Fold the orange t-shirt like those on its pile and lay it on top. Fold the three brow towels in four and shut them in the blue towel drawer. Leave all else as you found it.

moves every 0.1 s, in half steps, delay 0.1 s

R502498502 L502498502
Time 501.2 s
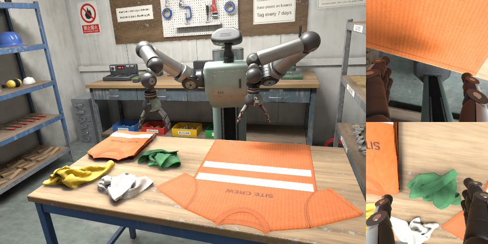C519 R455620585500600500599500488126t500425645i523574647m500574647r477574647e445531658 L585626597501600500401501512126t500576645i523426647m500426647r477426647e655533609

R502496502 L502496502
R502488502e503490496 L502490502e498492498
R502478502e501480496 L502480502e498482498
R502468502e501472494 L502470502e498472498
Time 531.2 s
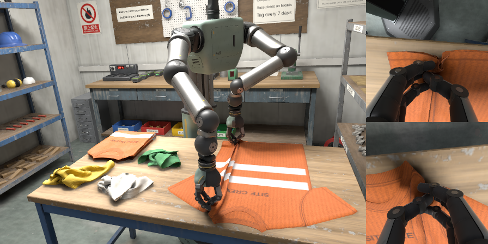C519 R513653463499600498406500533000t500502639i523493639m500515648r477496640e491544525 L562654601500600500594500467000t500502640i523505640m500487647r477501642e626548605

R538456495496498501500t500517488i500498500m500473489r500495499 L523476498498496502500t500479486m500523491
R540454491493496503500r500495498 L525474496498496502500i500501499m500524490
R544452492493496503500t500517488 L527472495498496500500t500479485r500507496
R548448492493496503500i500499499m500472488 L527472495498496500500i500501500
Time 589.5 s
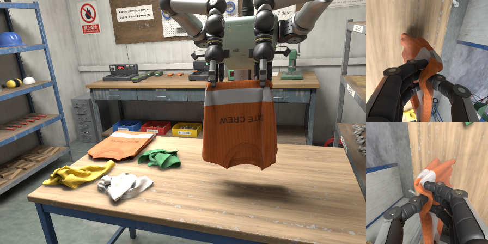C519 R527558518490593464525538589002t500494642i523504644m500513648r477504644e489476601 L571558505490593464475463411004t500507643i523493645m500486646r477492645e647477553

R491492484498502502500 L491492482498500500500
R484490475 L485492473498502502500
R481490468 L479490468498502502500
R480490464498500500500 L478488464496500501500
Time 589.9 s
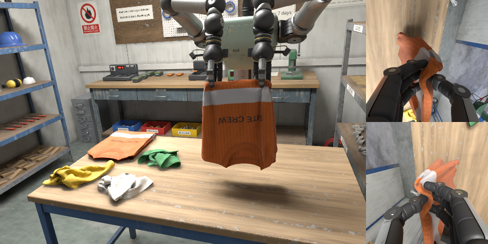C519 R524556513489592463526538589002t500494642i523504644m500513648r477504644e490476600 L569557500489592463475462411004t500508643i523493645m500486646r477492645e645477553

R478488464496502501500 L477488461
R476486463496502501500 L479486460498502502500
R478486464 L479486462496502501500
R480488466496500501500 L480488464
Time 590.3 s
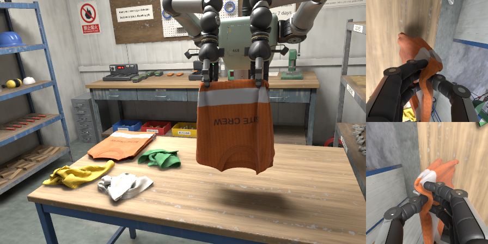C519 R519554504488592462526540588002t500494642i523504644m500513648r477504644e493477597 L564554491488592462474460412004t500508643i523493645m500486646r477492645e638478552

R481488468496502501500 L481490468
R486490475 L486490475498502502500
R491494484498502502500 L491492482496502501500
R495496493 L497494491
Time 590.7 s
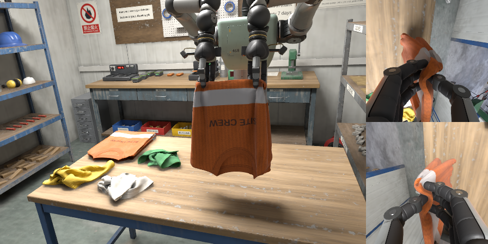C519 R515553497488591460527541587002t500494642i523504644m500513648r477504644e496479595 L560553484488591460473459413004t500508643i523493645m500486646r477492645e632479552

R500496502498500500500
L501498504
hold
hold
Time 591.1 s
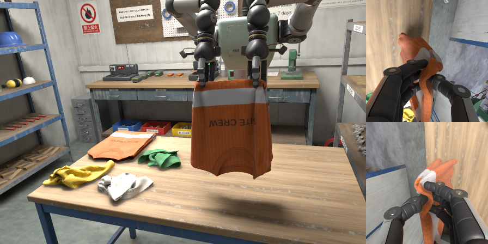C519 R515552497488591460527542587002t500494642i523504644m500513648r477504644e496479595 L559552483487591460473458413004t500508643i523493645m500486646r477492645e631480552

R502498502 B500497500
B499492500
B497485499
B496478499
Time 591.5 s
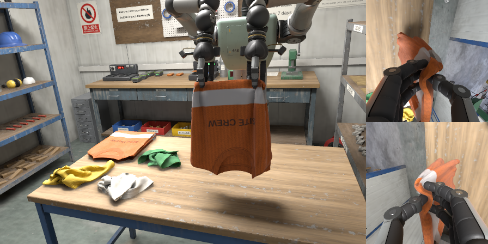C519 R514552497487591460527542587002t500494642i523504644m500513648r477504644e495479595 L558553483487591460474458413004t500508643i523493645m500486646r477492645e629480553

B495471499
B494465499
B493460498
B492455498
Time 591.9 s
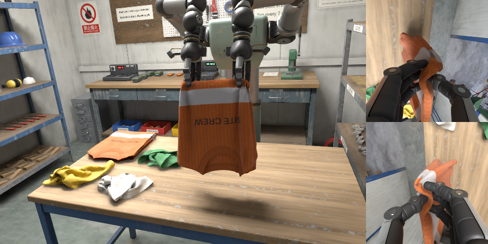C519 R501552504487591460527542586002t500494642i523504644m500513648r477504644e484479601 L545552490487591460473458414004t500508643i523493645m500486646r477492645e618480558

B492451498
B491446498
B490442497
B489439497
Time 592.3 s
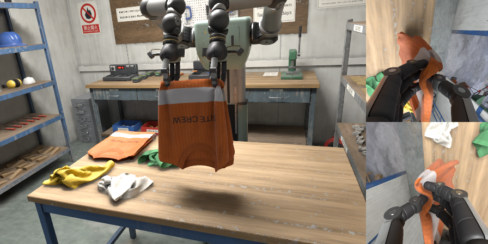C519 R480552514487591460528542586002t500494642i523504644m500513648r477504644e464479612 L524553500487591460473458414004t500508643i523493645m500486646r477492645e598480568

B489435497
B489432498
B489431497
B488431497
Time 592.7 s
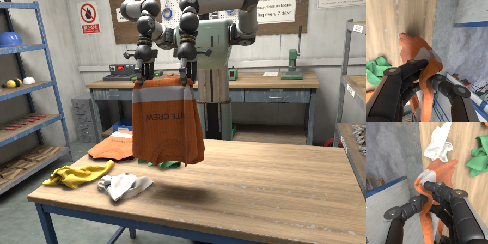C519 R452552529487591460528542586002t500494642i523503644m500513648r477504644e438479626 L496552515487591460472458414004t500508643i523493645m500486646r477492645e572480581

B488430497
B488430497
B488431497
B488431497
